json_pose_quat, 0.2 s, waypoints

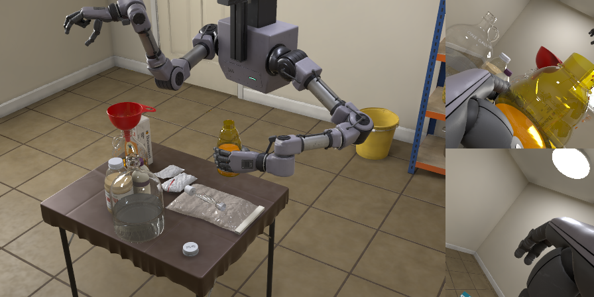R 658 -241 538, 55 -31 -77, 67 -38 63, 63, tips 15 8 125, 24 86 125, 5 86 125, -11 40 66, -27 38 59. L 413 248 181, -26 -95 -19, -96 28 -9, 80, tips 16 6 125, 24 -90 126, 5 -87 128, -15 -89 122, -37 -89 109. Base. Camera 1576 1435 1146, -60 -62 -50, -72 70 -1
{"right": {"position": [0.658, -0.241, 0.538], "rotation": [0.291, 0.814, 0.474, 0.168], "gripper": 0.063, "thumb": [0.015, 0.008, 0.125], "index": [0.024, 0.086, 0.125], "middle": [0.005, 0.086, 0.125], "ring": [-0.011, 0.040, 0.066], "little": [-0.027, 0.038, 0.059]}, "left": {"position": [0.413, 0.248, 0.181], "rotation": [0.487, 0.439, -0.633, 0.412], "gripper": 0.080, "thumb": [0.016, 0.006, 0.125], "index": [0.024, -0.090, 0.126], "middle": [0.005, -0.087, 0.128], "ring": [-0.015, -0.089, 0.122], "little": [-0.037, -0.089, 0.109]}, "base": [0.000, 0.000, 0.000]}

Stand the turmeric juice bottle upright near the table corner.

{"right": {"position": [0.659, -0.241, 0.538], "middle": [0.005, 0.085, 0.125]}, "left": {"position": [0.379, 0.269, 0.152], "rotation": [0.508, 0.424, -0.639, 0.391], "gripper": 0.065, "thumb": [0.016, -0.035, 0.126], "index": [0.023, -0.074, 0.127], "middle": [0.005, -0.064, 0.122], "ring": [-0.014, -0.084, 0.122], "little": [-0.037, -0.088, 0.110]}}
